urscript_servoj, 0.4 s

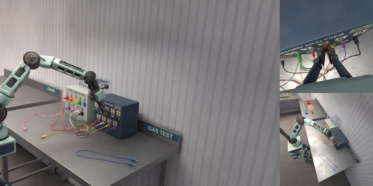R joints -10 37 -48 85 51 51 -51, 653 -207 168, 46 -2 -89, -4 -100 0, 12. Torso joints 297. Base. Camera -484 -1447 741, 75 62 -24, 65 -76 8
servoj([-0.1685, 0.6527, -0.8440, 1.4900, 0.8943, 0.8955, -0.8987])
rq_move(233)
set_torso([0.297])
set_base([0.000, 0.000, 0.0000])

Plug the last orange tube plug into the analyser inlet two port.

servoj([-0.1802, 0.5971, -0.8278, 1.5774, 0.9262, 0.8098, -0.9604])
rq_move(255)
set_base([0.001, 0.000, 0.0006])
